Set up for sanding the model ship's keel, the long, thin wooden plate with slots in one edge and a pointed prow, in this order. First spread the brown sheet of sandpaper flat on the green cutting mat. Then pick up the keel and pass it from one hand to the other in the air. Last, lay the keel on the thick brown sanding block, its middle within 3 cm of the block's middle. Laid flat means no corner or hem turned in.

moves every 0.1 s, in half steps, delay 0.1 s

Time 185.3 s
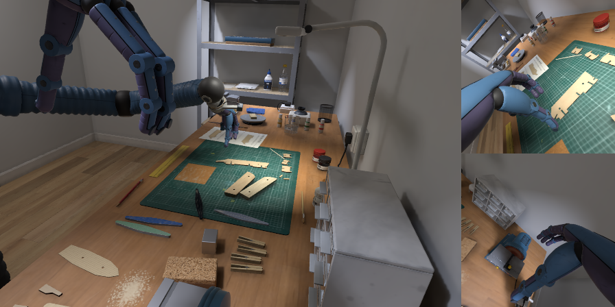C524 R463523325500600500596500473116t515473639i523611642m506611642r489611637e352524262 L500600512508600501469503405065t515501643i523421642m506421642r492469570e386579555

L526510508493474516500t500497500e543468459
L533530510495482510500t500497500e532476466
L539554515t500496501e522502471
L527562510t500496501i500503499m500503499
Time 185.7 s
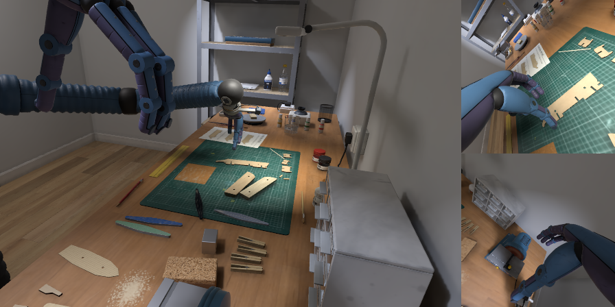C524 R463523325500600500596500473116t515473639i523611642m506611642r489611637e352524262 L507606514499600497485497401059t515497643i523423642m506423642r492469570e393575548

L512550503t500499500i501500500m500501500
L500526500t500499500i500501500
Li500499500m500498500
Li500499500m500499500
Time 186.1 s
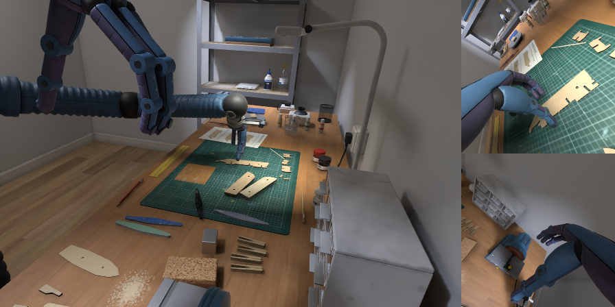C524 R463523325500600500596500473116t515473639i523611642m506611642r489611637e352524262 L510616515499600497484497401056t515495644i524424642m506424642r492469570e394578546

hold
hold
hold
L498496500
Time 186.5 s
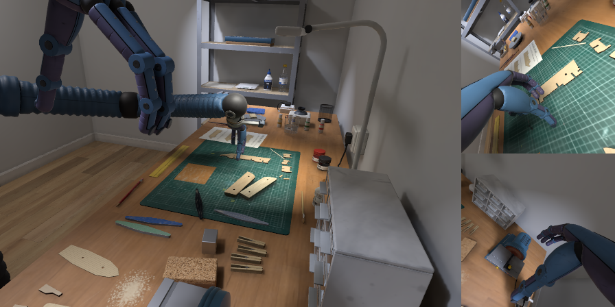C524 R463523325500600500596500473116t515473639i523611642m506611642r489611637e352524262 L510616515499600497484497401057t515495644i524423642m506423642r492469570e394578546

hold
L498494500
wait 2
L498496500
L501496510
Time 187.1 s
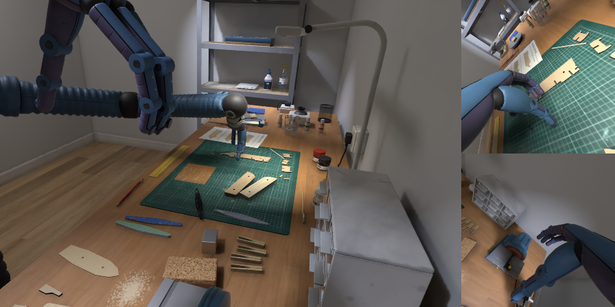C524 R463523325500600500596500473116t515473639i523611642m506611642r489611637e352524262 L510616515499600497484497401057t515495644i524423642m506423642r492469570e394578546

L506496530500504500500
L511498549500508500500
L514498561500510498500
L516498559500510498500
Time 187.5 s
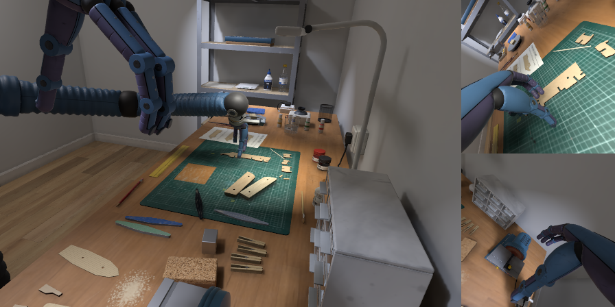C524 R463523325500600500596500473116t515473639i523611642m506611642r489611637e352524262 L512616523499600497481497402057t515495644i524423642m506423642r492469570e393578547

L513498549500508498500
L506498532e500494502
L501496514
hold
